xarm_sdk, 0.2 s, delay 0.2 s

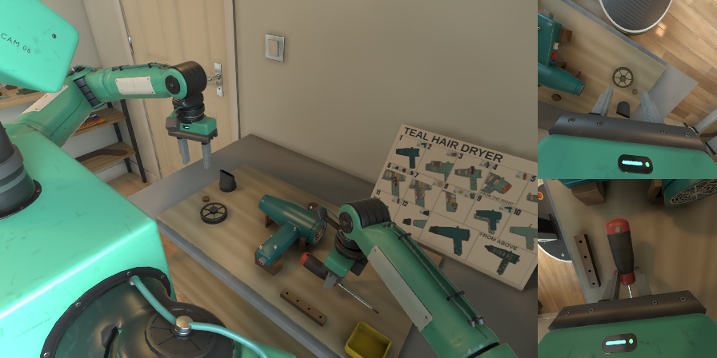R 476 -240 59, -1 15 -99, 100 1 -1, 26. L 443 168 227, -1 0 -100, -32 95 0, 52. Base. Camera 39 -394 651, 64 51 -58, 63 -77 2
right.set_servo_cartesian([476.5, -239.7, 58.6, -179.7, -8.8, 90.6])
right.set_gripper_position(203)
left.set_servo_cartesian([442.8, 168.2, 227.3, 179.9, -0.8, -161.2])
left.set_gripper_position(399)
base.move(0.0, 0.0, 0.0)

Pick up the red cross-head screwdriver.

right.set_servo_cartesian([474.3, -217.4, 122.2, -179.1, -38.0, 93.6])
right.set_gripper_position(0)
left.set_servo_cartesian([451.5, 64.3, 252.8, 180.0, -0.9, -164.1])
base.move(-0.1, 0.2, 0.0)
